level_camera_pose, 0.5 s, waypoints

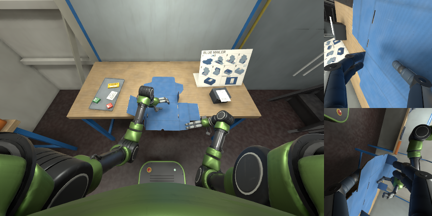R 186 718 297, -93 37 -7, -32 -88 -34, 67, tips 0 -43 145, 12 41 146, -12 41 146. L 17 709 470, 70 67 24, -64 74 -20, 65, tips 0 41 145, 12 -41 147, -12 -41 147. Base. Head 0 58. Camera 1556, 0 85 53, 100 0 0
R547679324407537493468412466067t500500500i500500500m500500500 L504677367570567524436574480065t500500500i500500500m500500500 B500500500 E500500

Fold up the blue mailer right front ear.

R522666326414551494454419465066t500501500 L504680367571567523436574479091t500526498i500499499m500499499
